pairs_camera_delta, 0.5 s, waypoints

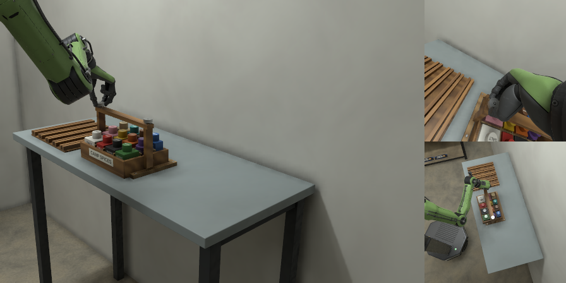R -382 -136 1560, -9 93 35, 77 -16 62, 18, tips 13 26 124, 24 57 125, 8 61 125, -10 42 57. Base. Camera 557, 4 -95 -32

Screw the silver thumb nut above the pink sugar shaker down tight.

position x=+1 y=+0 z=-2 rotation rx=+0.9 ry=+13.2 rz=+10.4 grip=-16 thumb thumb_x=+9 thumb_y=+37 thumb_z=-16 index index_x=-3 index_y=-16 index_z=-7 middle middle_x=-3 middle_y=-21 middle_z=-11 ring ring_x=+0 ring_y=+0 ring_z=+0 | base forward=+0 left=+0 turn_left=+0.0
